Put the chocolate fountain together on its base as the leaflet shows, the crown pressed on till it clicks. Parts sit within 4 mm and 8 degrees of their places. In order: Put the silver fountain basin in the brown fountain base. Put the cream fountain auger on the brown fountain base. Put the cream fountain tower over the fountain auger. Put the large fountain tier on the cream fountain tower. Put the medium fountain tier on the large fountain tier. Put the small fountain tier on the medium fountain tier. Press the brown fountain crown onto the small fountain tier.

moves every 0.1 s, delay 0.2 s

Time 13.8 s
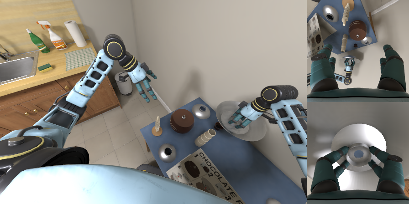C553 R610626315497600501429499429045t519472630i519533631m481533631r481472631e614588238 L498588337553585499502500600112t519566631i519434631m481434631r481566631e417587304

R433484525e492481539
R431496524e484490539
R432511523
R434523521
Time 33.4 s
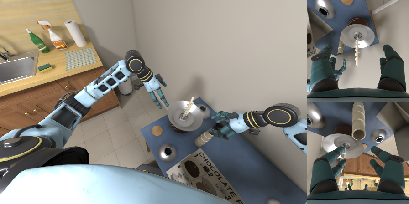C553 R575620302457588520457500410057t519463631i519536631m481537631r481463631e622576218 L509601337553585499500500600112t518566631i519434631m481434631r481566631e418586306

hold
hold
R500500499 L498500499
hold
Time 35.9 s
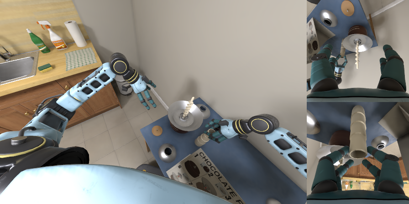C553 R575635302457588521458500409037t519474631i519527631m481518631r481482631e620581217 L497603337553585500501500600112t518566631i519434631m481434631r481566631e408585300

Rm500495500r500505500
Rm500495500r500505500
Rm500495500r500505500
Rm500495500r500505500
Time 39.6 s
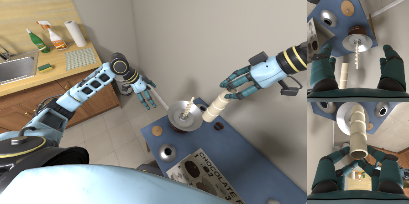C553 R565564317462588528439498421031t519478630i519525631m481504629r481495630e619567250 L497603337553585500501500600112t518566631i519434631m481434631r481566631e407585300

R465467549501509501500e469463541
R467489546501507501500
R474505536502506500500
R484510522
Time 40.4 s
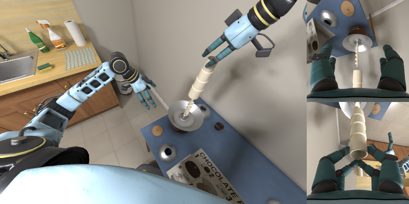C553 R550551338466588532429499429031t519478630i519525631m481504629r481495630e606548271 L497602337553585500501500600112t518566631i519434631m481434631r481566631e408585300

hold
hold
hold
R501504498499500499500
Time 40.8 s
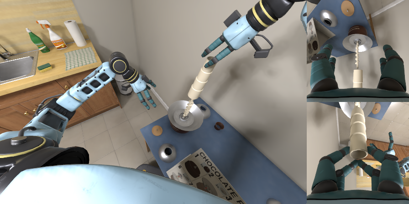C553 R550552339466588533429499429031t519478630i519525631m481504629r481495630e606548271 L497602337553585500501500600112t518566631i519434631m481434631r481566631e408585300

R501510498
R501518498498500498500
R500524499i501452468
R500528499
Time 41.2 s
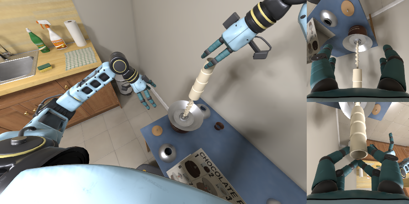C553 R550554339466589532429499429031t519478630i519525631m481504629r481495630e606549271 L497602337553585500501500600112t518566631i519434631m481434631r481566631e408585300

R500531498
R500536498
R500541498
R500547498
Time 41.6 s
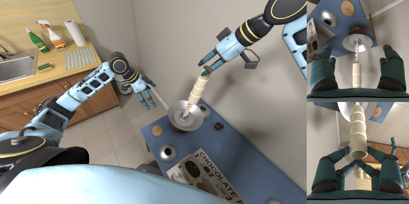C553 R550563339468589531429499429031t519478630i519525631m481504629r481495630e607553270 L497602337553585500501500600112t518566631i519434631m481434631r481566631e408585300

R500551498
R500554498
R500555498e506522486
R500556498
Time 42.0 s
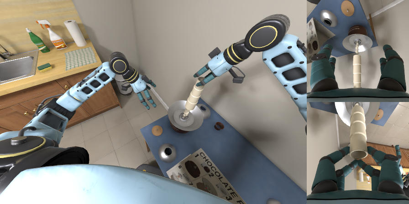C553 R550578339467589531429499429031t519478630i519525631m481504629r481495630e609560267 L497602337553585500501500600112t518566631i519434631m481434631r481566631e408585300

R500554498
R500549498
R500541499
R500531499
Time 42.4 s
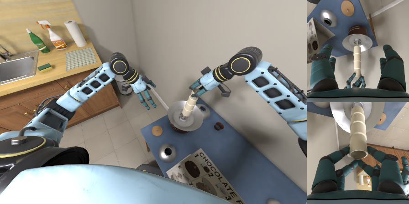C553 R550596339467589531429499429031t519478630i519525631m481504629r481495630e611568262 L497603337553585500501500600112t518566631i519434631m481434631r481566631e408585300

R500523499
R500518498
R500515498
R500510498
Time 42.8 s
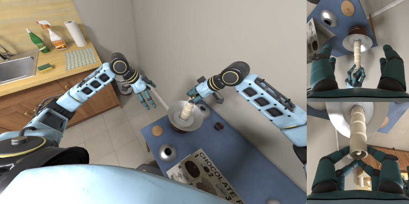C553 R550607339467589531429499429031t519478630i519525631m481504629r481495630e611573260 L497603337553585500501500600112t518566631i519434631m481434631r481566631e408585300

hold
hold
hold
R500500499t500516494i501472488m500477485r500523485
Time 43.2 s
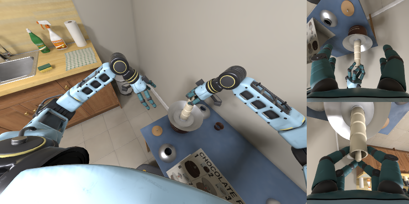C553 R550610339467589531429499429031t519478630i519525631m481504629r481495630e611574259 L497603337553585500501500600112t518566631i519434631m481434631r481566631e408585300

Rt500499500i500499500m500499500r500499500
Rt500498500i500502500m500502500r500498500
Rt500496500i500504500m500504500r500496500
Rt500490500i500510500m500516500r500485500
Rt500486501i500513500m500524501r500477501
Rt500492501i500508500m500522501r500479501
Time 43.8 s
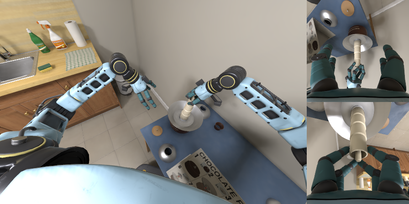C553 R550610339467589531429499429037t519475630i519528631m481507630r481492630e611574260 L497603337553585500501500600112t518566631i519434631m481434631r481566631e408585300

Rt500500501i500501500
Ri500495500
Rm500503500r500497500
hold
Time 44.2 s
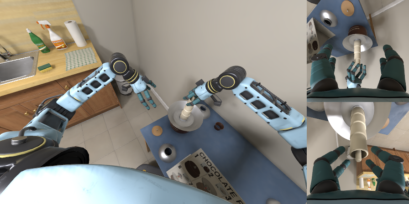C553 R550610339467589531429499429057t519464631i519538631m481529631r481471631e611574259 L497603337553585500501500600112t518566631i519434631m481434631r481566631e408585300

hold
R500488499t500495500i500505500m500507500r500493500
R500475499t500483500i500517500m500519500r500481500
R502460499501501501500t500471500i500529500m500529500r500471500
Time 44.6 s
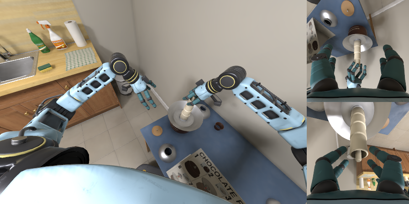C553 R550610339467589531429499429050t519467631i519533631m481532631r481468631e611574259 L497603337553585500501500600112t518566631i519434631m481434631r481566631e408585300

R506450500501502501500i500528500m500528500r500472500
R514442504501506501500t499483499i500519499r500481499
R524442507501509502500
R537462513502512502500
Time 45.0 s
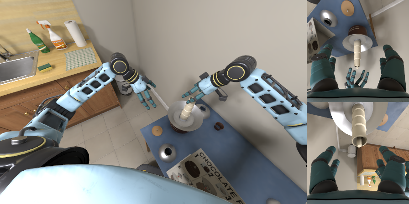C553 R551598339467589532428499430106t519439632i519561632m481561632r481440632e612571261 L497603337553585500501500600112t518566631i519434631m481434631r481566631e408585300

R548488517503514502500t500499500
R554516519503514502500
R556534519503514502500e511508479
R555544519504514502500
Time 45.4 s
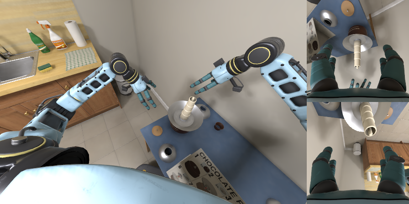C553 R563587344470588538420499440112t518434631i519566631m481566631r481434631e613566260 L497603337553585500501500600112t518566631i519434631m481434631r481566631e408585300

R554549518504513501500
R552552518504513501500
R550555517503513500500
R546559515503514500500
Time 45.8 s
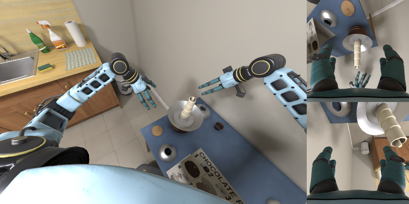C553 R580600350473585545412498452112t518434631i519566631m481566631r481434631e616569254 L497603337553585500501500600112t518566631i519434631m481434631r481566631e408585300

R541562513504514500500
R534566511504514500500
R527569509504514500500
R518573506504514500500
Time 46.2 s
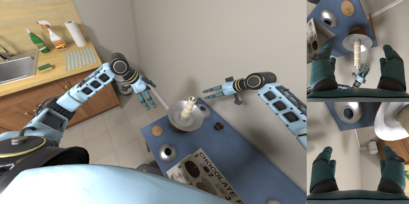C553 R595621356480583551406498466112t518434631i519566631m481566631r481434631e615576251 L497603337553585500501500600112t518566631i519434631m481434631r481566631e408585300

R511575503504514500500
R505576500504513499500
R501574499504512499500
R499565498504511499500
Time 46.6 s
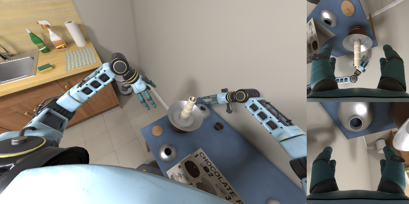C553 R601641359486582556402498479112t518434631i519566631m481566631r481434631e612582252 L497603337553585500501500600112t518566631i519434631m481434631r481566631e408585300

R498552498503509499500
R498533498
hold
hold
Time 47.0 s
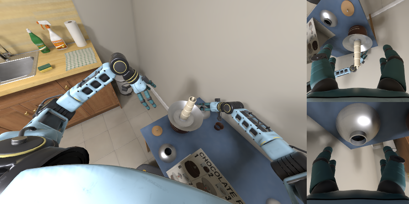C553 R601661359494580560400500490112t518434631i519566631m481566631r481434631e605591253 L497603337553585500501500600112t518566631i519434631m481434631r481566631e408585300

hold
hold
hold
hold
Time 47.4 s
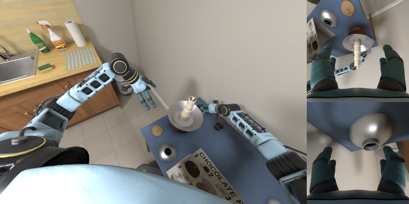C553 R601663359495580560400500491112t518434631i519566631m481566631r481434631e604592253 L497603337553585500501500600112t518566631i519434631m481434631r481566631e408585300

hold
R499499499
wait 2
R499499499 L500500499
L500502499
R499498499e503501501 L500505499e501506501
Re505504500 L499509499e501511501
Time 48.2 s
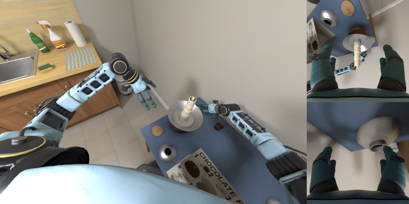C553 R601663359495580560400500491112t518434631i519566631m481566631r481434631e604592253 L497603337553585500501500600112t518566631i519434631m481434631r481566631e408585300

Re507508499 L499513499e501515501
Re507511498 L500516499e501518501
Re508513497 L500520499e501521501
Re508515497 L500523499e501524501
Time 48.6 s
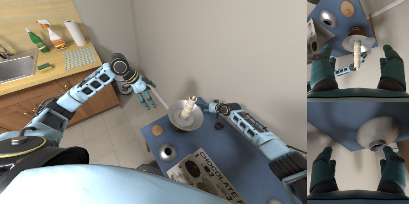C553 R601661359495580560400500491112t518434631i519566631m481566631r481434631e605590253 L497603337553585500501500600112t518566631i519434631m481434631r481566631e408585300

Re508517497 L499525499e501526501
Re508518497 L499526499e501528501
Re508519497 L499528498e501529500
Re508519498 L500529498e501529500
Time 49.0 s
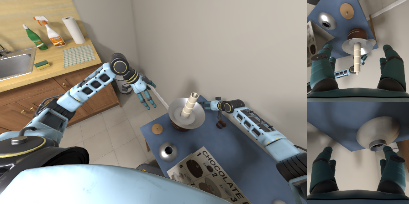C553 R601654359495580560400500491112t518434631i519566631m481566631r481434631e608588252 L497603337553585500501500600112t518566631i519434631m481434631r481566631e408585300

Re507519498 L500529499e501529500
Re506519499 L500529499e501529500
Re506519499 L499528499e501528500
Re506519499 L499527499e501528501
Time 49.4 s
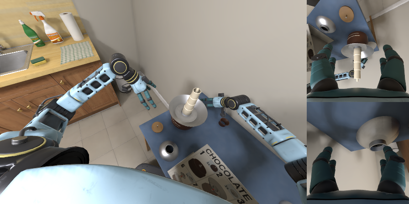C553 R601645359495580560400500491112t518434631i519566631m481566631r481434631e611585250 L497604337553585500501500600112t518566631i519434631m481434631r481566631e408585300

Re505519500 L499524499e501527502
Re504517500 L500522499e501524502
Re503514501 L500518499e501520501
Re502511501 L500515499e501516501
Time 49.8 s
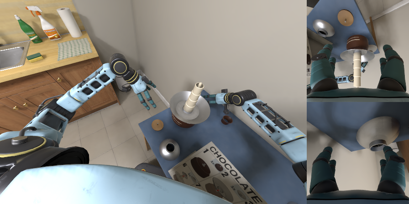C553 R601636359495580560400500491112t518434631i519566631m481566631r481434631e613582250 L497604337553585500501500600112t518566631i519434631m481434631r481566631e408585300

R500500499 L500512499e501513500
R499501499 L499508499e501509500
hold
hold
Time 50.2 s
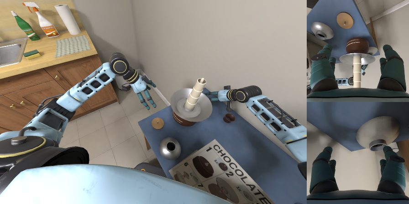C553 R601630359495580560400500491112t518434631i519566631m481566631r481434631e614580249 L497603337553585500501500600112t518566631i519434631m481434631r481566631e408586300

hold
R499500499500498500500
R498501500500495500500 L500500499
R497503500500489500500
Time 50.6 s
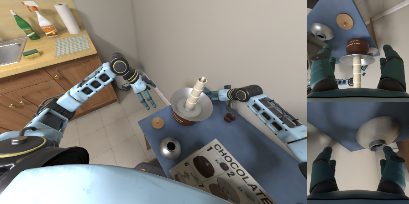C553 R601629359495580560400500491112t518434631i519566631m481566631r481434631e614580249 L497603337553585500501500600112t518566631i519434631m481434631r481566631e408585300

R495505501500484500500
R494507501500479500500
R493508501500477500500
R493509501500476500500
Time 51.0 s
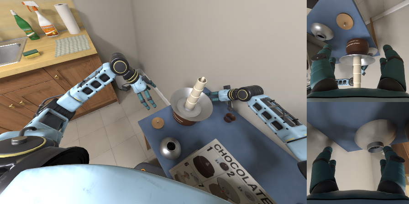C553 R599631359488580559402500480112t518434631i519566631m481566631r481434631e614580250 L497603337553585500501500600112t518566631i519434631m481434631r481566631e408585300

R492509502500475500500
R492510503501475500500
R490511503500475500500
R488512503500476500500
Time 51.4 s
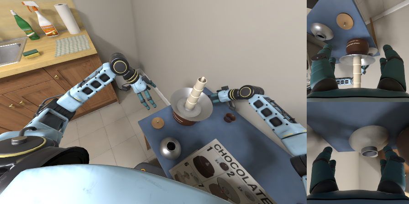C553 R597634360473580553411500455112t518434631i519566631m481566631r481434631e612581253 L497603337553585500501500600112t518566631i519434631m481434631r481566631e408585300

R486513504500477500500
R484514505501482500500
R483515506501488500500
R482514506
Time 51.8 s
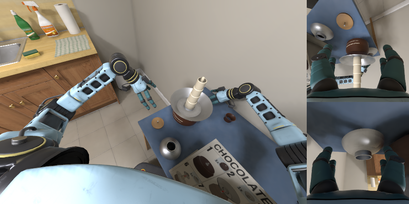C553 R593638361459580545426499433112t518434631i519566631m481566631r481434631e607582260 L497603337553585500501500600112t518566631i519434631m481434631r481566631e408585300

R483513506
hold
hold
R497501500
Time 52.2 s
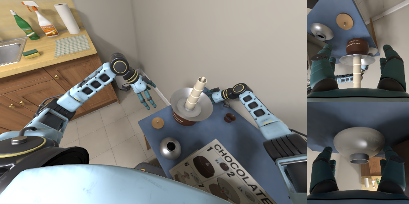C553 R588643363456579542431500428112t518434631i519566631m481566631r481434631e601583265 L497603337553585500501500600112t518566631i519434631m481434631r481566631e408585300

hold
hold
hold
Rm500498499r500503500
Rm500488503r500514504
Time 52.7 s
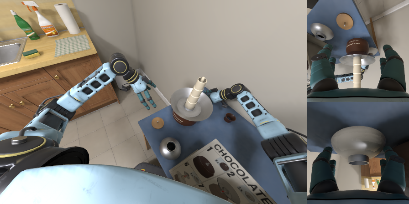C553 R587643364456579542431500428112t518434631i519566631m481566631r481434631e600584266 L497603337553585500501500600112t518566631i519434631m481434631r481566631e408585300

Rm500479505r500521505
Rm500479504r500521504
Rm500479503r500521503
Rm500479501r500521501
Rm500479499r500521499
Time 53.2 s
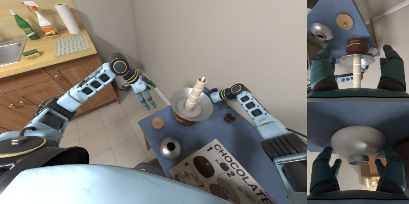C553 R587643364456579542431500428112t518434631i519566631m481549635r481451635e600584266 L497603337553585500501500600112t518566631i519434631m481434631r481566631e408585300

Rm500479498r500521498
Rm500480497r500520497
Rm500480497r500520497
hold
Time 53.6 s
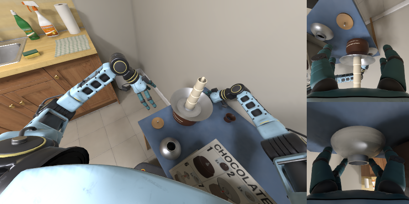C553 R587643364456579542431500428112t518434631i519566631m481534636r481467637e600584266 L497603337553585500501500600112t518566631i519434631m481434631r481566631e408585300

Rm500480497r500520497
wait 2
R502492499
R505485499499502499500
R512480500499505499500
R519479500500508499500
R525479500500511500500
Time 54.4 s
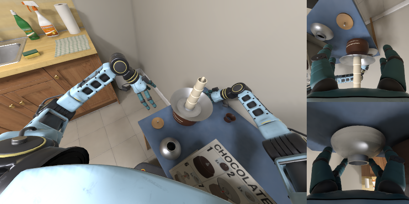C553 R588641364457580542430500428112t518434631i519566631m481534636r481467637e601583265 L497603337553585500501500600112t518566631i519434631m481434631r481566631e408585300

R526480501500512500500
R524482501500511500500
R519485501500509500500
R513489501
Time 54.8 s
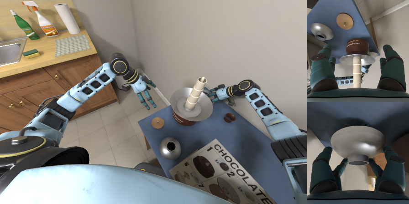C553 R595635364462580546423500437112t518434631i519566631m481534636r481467637e604581263 L497603337553585500501500600112t518566631i519434631m481434631r481566631e408585300

hold
hold
hold
hold
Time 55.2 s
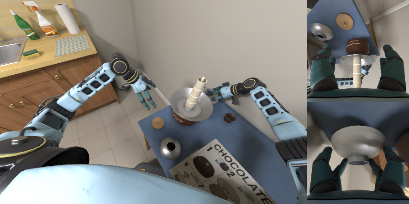C553 R599632365465580548419500442112t518434631i519566631m481534636r481467637e606579263 L497603337553585500501500600112t518566631i519434631m481434631r481566631e408585300

R499487498501499500500
R499474498e507490500
R499455498501497500500e510482500
R498442497500496500500
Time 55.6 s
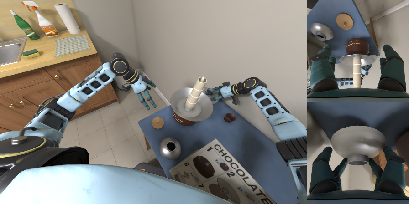C553 R599630365465580549419500442112t518434631i519566631m481534636r481467637e606579263 L497603337553585500501500600112t518566631i519434631m481434631r481566631e408585300

R496433496500495500500
R494429494500495501500
R491428492500495501500
R488428490500494501500
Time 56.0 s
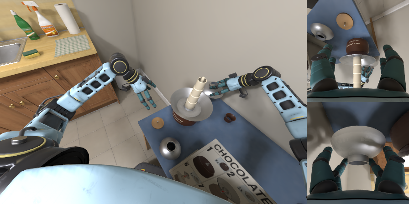C553 R599613364464580548421501438112t518434631i519566631m481534636r481467637e610573262 L497603337553585500501500600112t518566631i519434631m481434631r481566631e408585300

R484428488500494500500
R482429486500494500500
R479431483500495500500e504474502
R477432481500495500500
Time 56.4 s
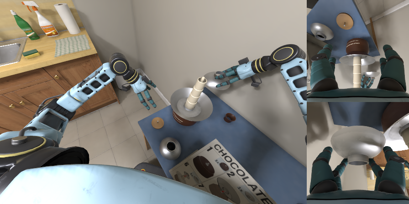C553 R595591362461580545425500434112t518434631i519566631m481534636r481467637e612566262 L497603337553585500501500600112t518566631i519434631m481434631r481566631e408585300

R473435479500494501500
R470438476500494501500
R463445472500494501500
R457454467500494500500
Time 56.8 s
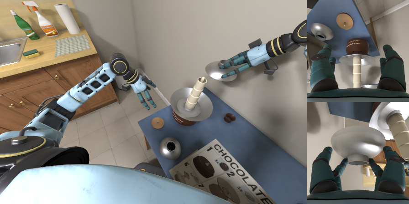C553 R588571356458580543428501430112t518434631i519566631m481534636r481467637e613559262 L497603337553585500501500600112t518566631i519434631m481434631r481566631e408585300

R451468462500494500500
R447481458500494501500
R445494457500494501500e507504489
R446504459500494501500e507504489
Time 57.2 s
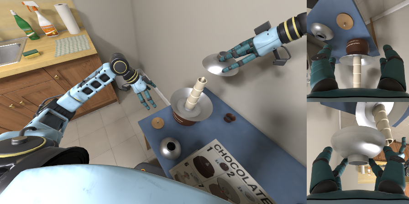C553 R575557346456580541432501426112t518434631i519566631m481534636r481467637e614555261 L497603337553585500501500600112t518566631i519434631m481434631r481566631e408585300

R456516466e506509489
R469526476499496501500e505513490
R482531485
R492530492
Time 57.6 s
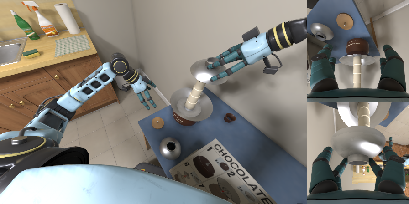C553 R560559335454580540436502423112t518434631i519566631m481534636r481467637e617556257 L497603337553585500501500600112t518566631i519434631m481434631r481566631e408585300

R497521496
hold
hold
hold
